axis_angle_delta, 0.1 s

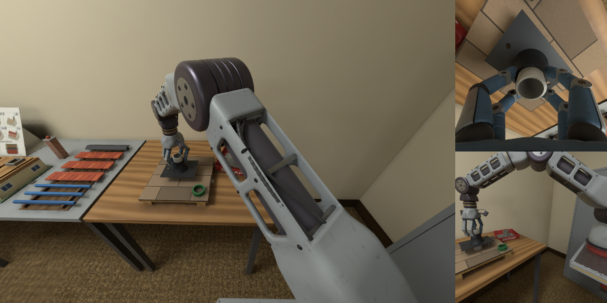R 848 439 942, 2 2 -100, -72 69 0, 40, tips 20 -28 145, 18 28 146, -18 13 144, -18 -13 143. Base. Camera 294 191 1406, 80 1 -60, 1 -100 0

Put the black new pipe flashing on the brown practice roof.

position: 0.0 0.0 -2.5; rotation: 0.60 -0.80 0.11 0.1; gripper: 2.5; thumb: -0.2 3.4 -1.7; index: 0.3 -4.7 -2.7; middle: 0.3 -2.0 -1.0; ring: 0.3 2.0 -1.0
base: 0.0 0.0 0.0
